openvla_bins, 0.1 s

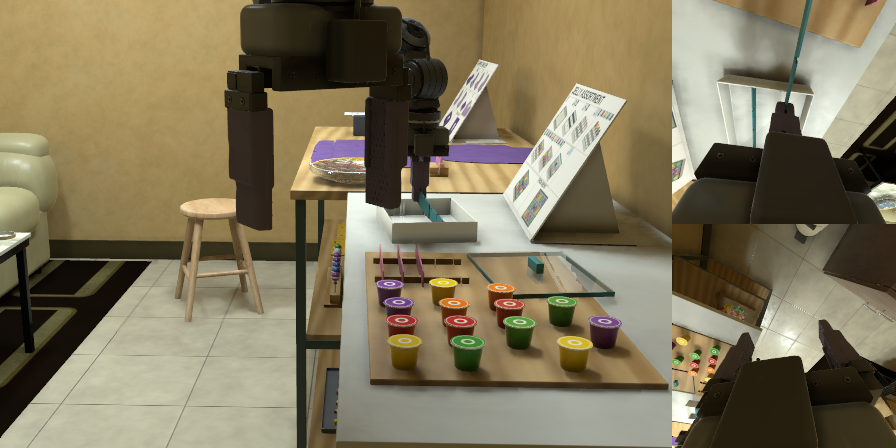R -9 -17 531, -1 97 24, -80 14 -58, 94. L 152 -55 1472, -1 97 24, -100 0 -4, 1. Base. Camera 389, 1 -97 -24

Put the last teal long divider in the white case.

128 128 128 128 128 128 255 127 124 145 128 126 127 0 128 128 128
